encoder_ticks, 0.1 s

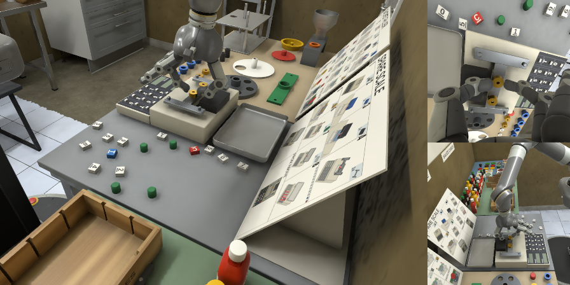R joints -6 51 52 91 -61 75 -146, 487 387 95, -9 -2 -100, -96 -25 10, 20, tips 0 -23 158, 30 125 157, 0 20 160, -30 124 157. Torso joints 768. Camera 847 -178 470, -35 69 -63, 86 50 7
1979,2630,2644,3085,1354,2905,382,20,0,-23,158,30,125,157,0,20,160,-30,124,157,768

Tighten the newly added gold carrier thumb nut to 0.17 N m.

2012,2687,2733,3079,1231,2979,240,16,0,-24,158,30,125,157,0,15,160,-30,123,158,769
